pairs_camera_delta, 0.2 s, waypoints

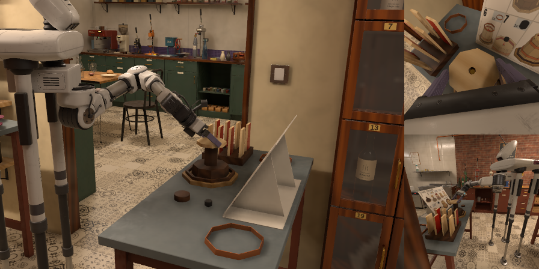R 36 20 1499, 66 59 47, 40 26 -88, 108. Base. Camera 587, 3 -96 -27

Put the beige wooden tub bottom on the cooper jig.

position x=+0 y=-13 z=-3 rotation rx=+0.6 ry=+0.0 rz=-0.1 grip=+2 | base forward=+0 left=+0 turn_left=+0.0
